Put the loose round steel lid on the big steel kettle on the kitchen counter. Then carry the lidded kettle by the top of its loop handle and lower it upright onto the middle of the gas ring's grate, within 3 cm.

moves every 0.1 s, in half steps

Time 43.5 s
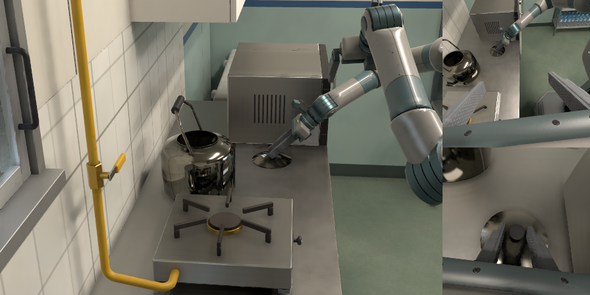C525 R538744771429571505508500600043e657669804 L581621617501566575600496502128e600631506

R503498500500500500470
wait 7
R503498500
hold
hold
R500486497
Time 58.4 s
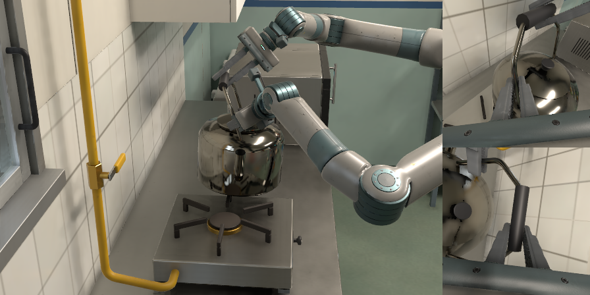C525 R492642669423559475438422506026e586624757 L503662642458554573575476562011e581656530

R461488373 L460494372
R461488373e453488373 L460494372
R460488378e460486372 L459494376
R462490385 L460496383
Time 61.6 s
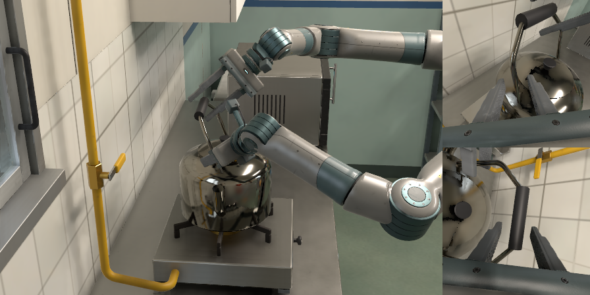C525 R480647632423559475438422506058e574624721 L490668602458554573574475562046e592657518

R557458519 L533462451
R572444526 L542450437
R582438527 L546442430
R580442527 L543442430
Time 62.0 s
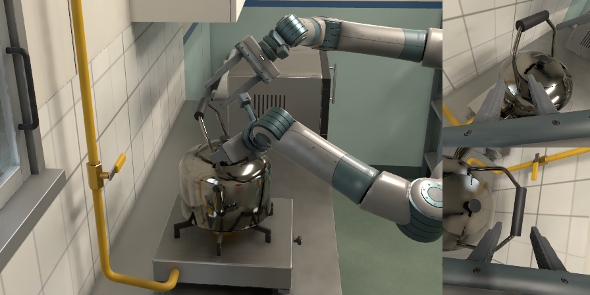C525 R492638636423559475438421506058e576620728 L497660591458554573574475562046e598653510

R571448524 L540450439
R551462519 L530462454
R534472514 L521474470
R520486508
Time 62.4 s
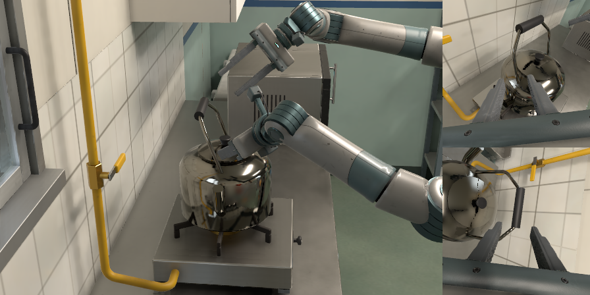C525 R500632639423559475438422506058e578616733 L501654583458554573574475562046e603650505

hold
R504498504 L504496501
hold
hold
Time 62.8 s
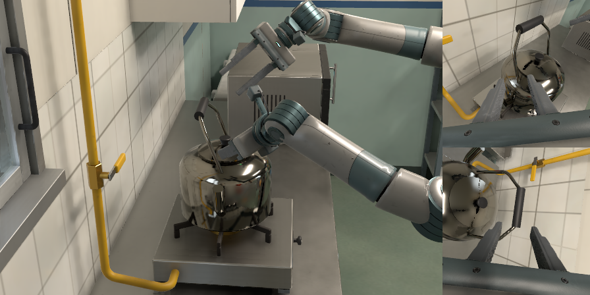C525 R501632639423559475438422506058e578615734 L502654583458554573574475562046e603649505

hold
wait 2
R503498506 L502498507
R503498508
L502498507
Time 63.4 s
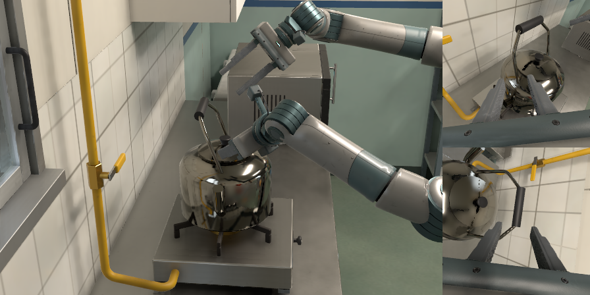C525 R501632639423559475438422506058e578615734 L502654583458554573574475562046e603649505

hold
hold
hold
hold
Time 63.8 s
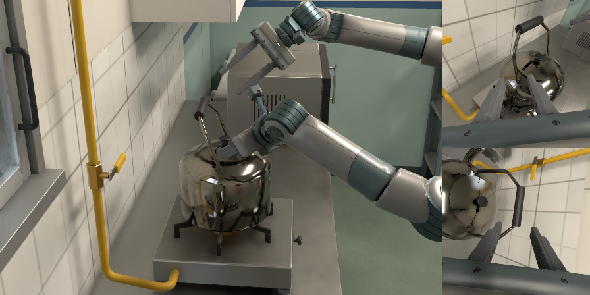C525 R501632640423559475438422506058e578615734 L501654583458554573574475562046e603649505

hold
hold
hold
hold
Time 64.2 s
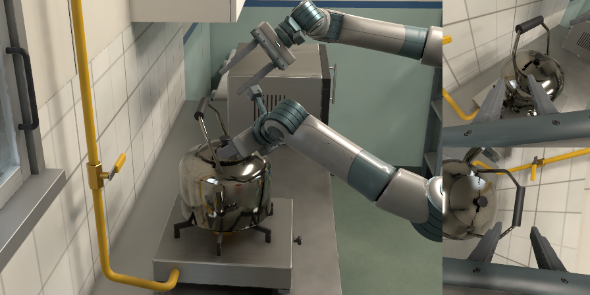C525 R501632640423559475438422506058e578615734 L501654583458554573574475562046e603649505

done
